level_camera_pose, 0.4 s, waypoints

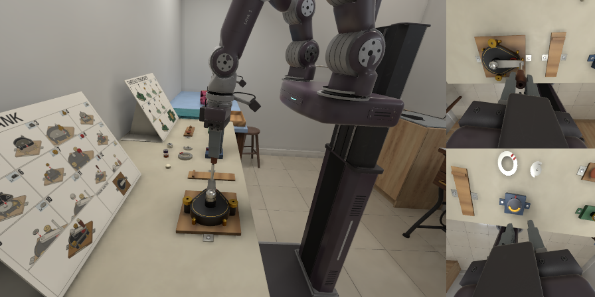R -5 225 870, 0 100 0, -35 0 94, 30. L -4 238 552, -2 100 -2, 20 3 98, 22. Base. Camera 387, 3 38 92, 100 -7 0
R499556468500600500465500594030 L499559388498600498520503598022 B500500500

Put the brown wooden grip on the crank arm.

L499561388498600498520503598000
